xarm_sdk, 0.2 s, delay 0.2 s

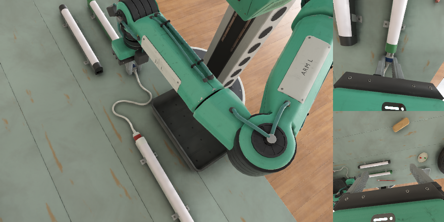R 644 -216 1137, 0 0 -100, 0 -100 0, 110. L 464 67 835, -1 1 -100, -100 1 1, 18. Camera 703 431 1464, -36 -29 -89, -84 52 17
right.set_servo_cartesian([644.0, -215.9, 1136.9, -180.0, 0.1, 0.0])
right.set_gripper_position(850)
left.set_servo_cartesian([463.7, 66.9, 835.2, 179.6, 0.3, -90.6])
left.set_gripper_position(139)

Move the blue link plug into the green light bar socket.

right.set_servo_cartesian([644.0, -215.9, 1137.0, -180.0, 0.1, 0.0])
left.set_servo_cartesian([464.4, 61.5, 836.2, 179.7, 3.4, -88.1])
left.set_gripper_position(0)
